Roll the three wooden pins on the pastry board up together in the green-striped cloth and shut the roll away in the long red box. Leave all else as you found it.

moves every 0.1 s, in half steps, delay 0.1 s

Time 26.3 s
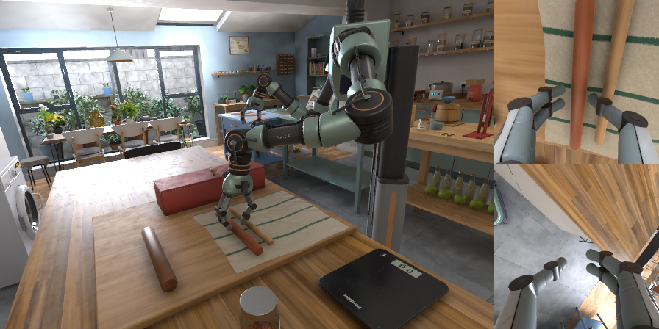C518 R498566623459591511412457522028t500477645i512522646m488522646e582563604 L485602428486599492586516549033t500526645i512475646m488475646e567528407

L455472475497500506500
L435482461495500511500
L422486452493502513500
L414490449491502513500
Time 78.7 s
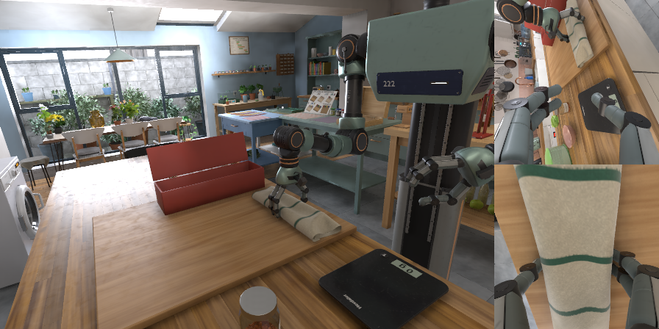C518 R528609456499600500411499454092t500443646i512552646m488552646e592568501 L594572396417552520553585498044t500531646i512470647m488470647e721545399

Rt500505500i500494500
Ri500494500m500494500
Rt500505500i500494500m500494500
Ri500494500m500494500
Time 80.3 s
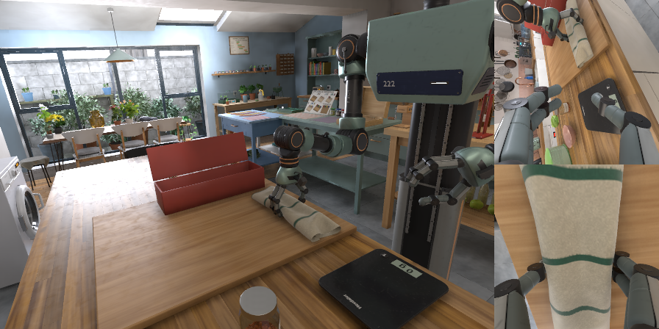C518 R528609456499600500411499454074t500454645i512544646m488545646e592568501 L594572396417552520553585498044t500531646i512470647m488470647e721545399

Rt500527495i500477497m500477497
Rt500520495i500479496m500478496
Rt500517496i500481497m500481497
Rt500516496i500483497m500482497
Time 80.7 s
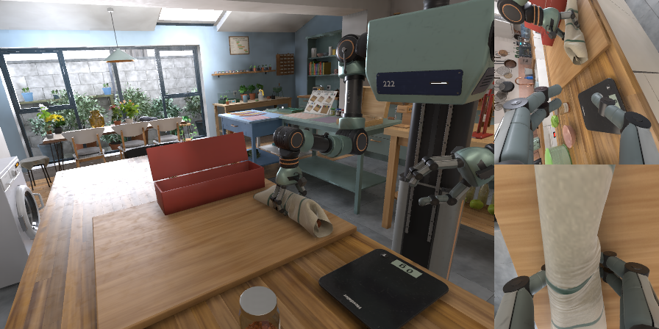C518 R528610456500600500411500454027t500479641i512523644m488525644e592568501 L594572396417552520553585498044t500531646i512470647m488470647e721545399

Rt500515496i500485497m500484497
Rt500514496i500485496m500484496
Rt500514495i500484495m500483495
Rt500515495
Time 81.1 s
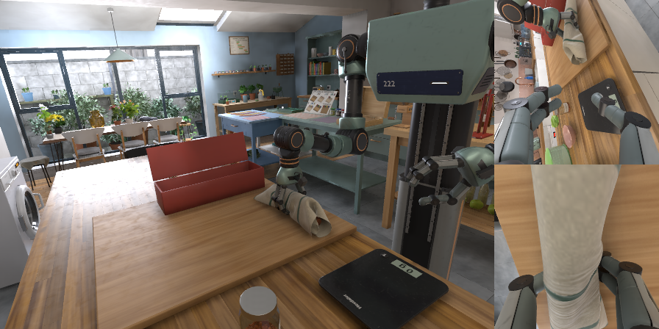C518 R528610456500600500411500454019t500484641i512519645m488520645e592568501 L594572396417552520553585498044t500531646i512470647m488470647e721545399

Ri500484495
hold
hold
Rm500483495
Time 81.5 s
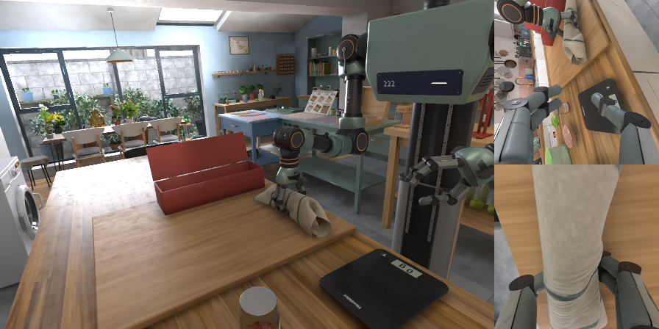C518 R528609456500600500411500454019t500484641i512519645m488520645e592568501 L594572396417552520553585498044t500531646i512470647m488470647e721545399

Ri500483494
hold
Rt500516494m500482494
hold
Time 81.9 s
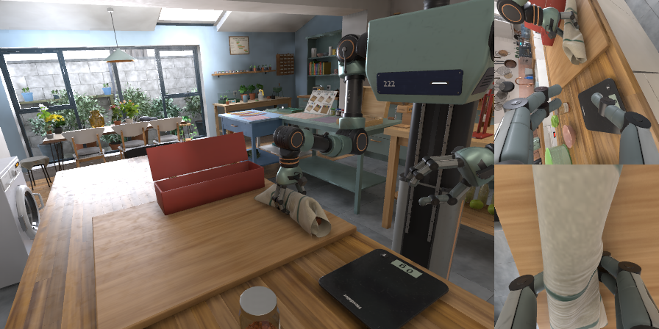C518 R528609456500600500411500454019t500484642i512519645m488520646e592568501 L594572396417552520553585498044t500531646i512470647m488470647e721545399

hold
hold
hold
hold
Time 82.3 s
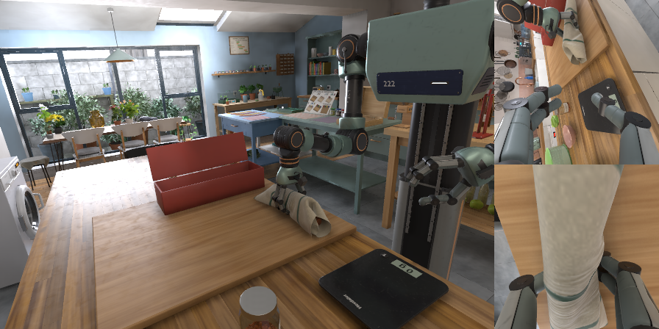C518 R528609456500600500411500454018t500484641i512519645m488520646e592568501 L594572396417552520553585498044t500531646i512470647m488470647e721545399

hold
hold
hold
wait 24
R496488500498500502500t500515495m500483494
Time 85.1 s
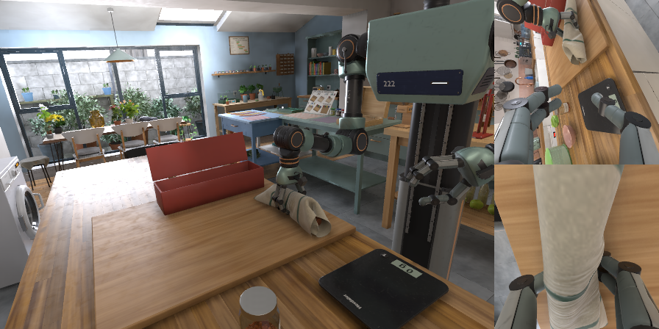C518 R528609456500600500411500454018t500484641i512519645m488520646e592568501 L594572396417552520553585498044t500531646i512470647m488470647e721545399

R492470499495500507500t500514496i500484495m500484495
R487444495489500511500t500513496i500485495
R483422494485500512500
R477412497479506506500
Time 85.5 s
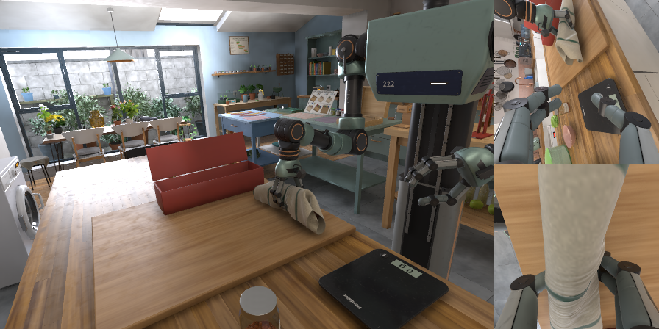C518 R526604455496600496411495454018t500485642i512519646m488521646e592568501 L594572396417552520553585498044t500531646i512470647m488470647e721545399

R472418501474512501500t500512496
R468428506471518495500
R469438512475524489500i500485495
R470444516481530488500
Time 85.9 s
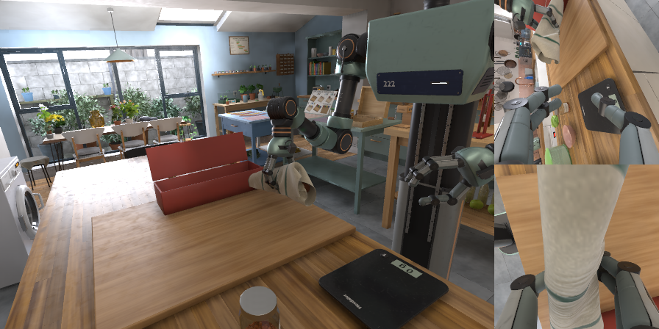C518 R520586454494597477407486466018t500484642i512519646m488521646e580568509 L594572396417552520553585498044t500531646i512470647m488470647e721545399

R470450518487534487500
R468458518493536491500
R464464520497538494500
R463470524500538496500
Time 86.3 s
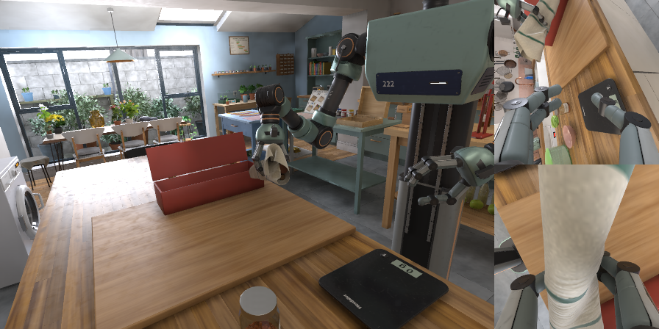C518 R513576458494595471401491491018t500485642i512518646m488520646e566564520 L594572397417552520553585498044t500531646i512470647m488470647e721545399

R461474529502538496500
R460476535503538494500t500509497i500488496m500486495
R460480537505538491500t500509497
R458482541505540491500
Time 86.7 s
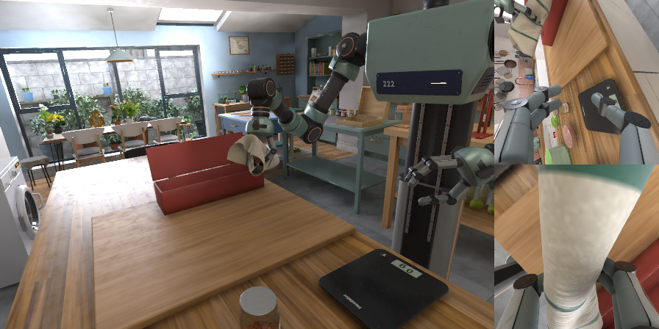C518 R504571464490596474402495519008t500489641i512512644m488515645e557559526 L594572397417552520553585498044t500531646i512470647m488470647e721545399

R458484541505538491500t500510497m500487496
R457488543505538493500i500490496
R455490545506538495500t500510496
R455494545506540495500t500511496i500489496m500486495
